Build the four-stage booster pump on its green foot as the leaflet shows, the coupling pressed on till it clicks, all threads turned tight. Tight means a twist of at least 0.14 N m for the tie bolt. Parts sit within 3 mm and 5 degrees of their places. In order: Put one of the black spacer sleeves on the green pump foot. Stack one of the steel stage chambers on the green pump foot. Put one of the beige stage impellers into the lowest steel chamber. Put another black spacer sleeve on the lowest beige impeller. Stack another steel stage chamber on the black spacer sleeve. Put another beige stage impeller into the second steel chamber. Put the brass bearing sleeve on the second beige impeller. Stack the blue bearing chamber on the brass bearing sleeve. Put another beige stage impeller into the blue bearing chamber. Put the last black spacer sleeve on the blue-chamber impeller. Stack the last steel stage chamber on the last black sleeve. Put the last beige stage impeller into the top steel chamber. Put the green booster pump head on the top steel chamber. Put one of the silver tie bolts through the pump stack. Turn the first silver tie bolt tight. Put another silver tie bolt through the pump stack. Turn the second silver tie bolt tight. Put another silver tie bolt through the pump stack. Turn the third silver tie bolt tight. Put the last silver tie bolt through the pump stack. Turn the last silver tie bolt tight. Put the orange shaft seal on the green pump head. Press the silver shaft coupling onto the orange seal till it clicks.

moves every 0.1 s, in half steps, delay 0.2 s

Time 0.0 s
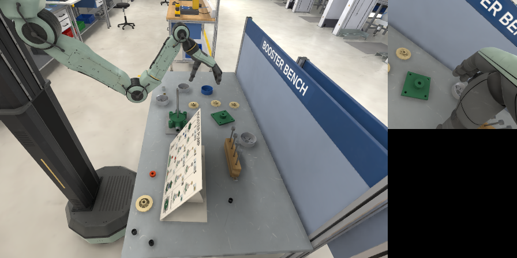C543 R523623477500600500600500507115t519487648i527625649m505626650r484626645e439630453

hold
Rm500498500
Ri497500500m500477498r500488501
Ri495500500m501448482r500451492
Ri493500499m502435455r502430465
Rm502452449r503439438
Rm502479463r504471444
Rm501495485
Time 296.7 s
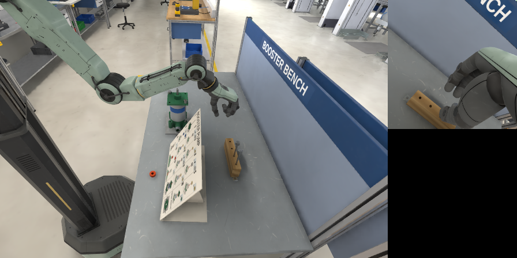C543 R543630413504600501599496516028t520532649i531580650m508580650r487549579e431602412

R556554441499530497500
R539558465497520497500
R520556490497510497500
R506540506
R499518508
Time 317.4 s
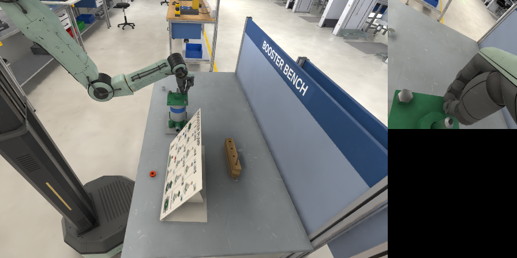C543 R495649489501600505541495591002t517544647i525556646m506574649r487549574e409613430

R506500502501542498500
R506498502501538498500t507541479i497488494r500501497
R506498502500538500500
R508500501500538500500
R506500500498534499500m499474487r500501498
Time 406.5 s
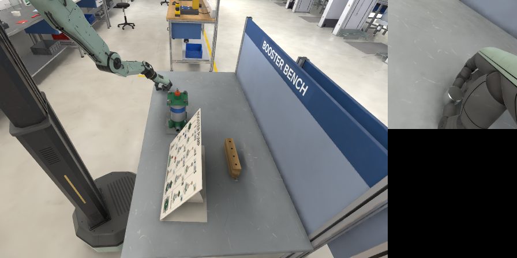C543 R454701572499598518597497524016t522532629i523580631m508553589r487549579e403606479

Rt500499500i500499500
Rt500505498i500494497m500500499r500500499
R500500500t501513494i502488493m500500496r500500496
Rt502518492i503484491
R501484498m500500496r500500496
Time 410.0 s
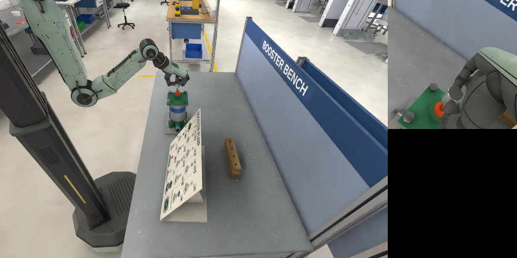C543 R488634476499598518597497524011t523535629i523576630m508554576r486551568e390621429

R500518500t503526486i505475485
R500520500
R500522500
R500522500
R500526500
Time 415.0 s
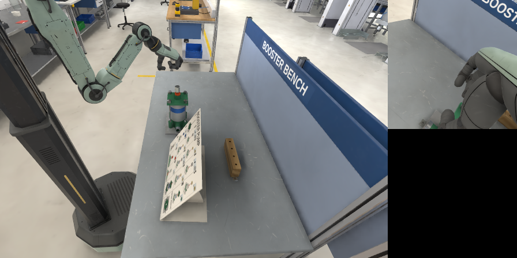C543 R476623501498598517596496529031t522522630i522590632m508552589r487549579e396620435

done
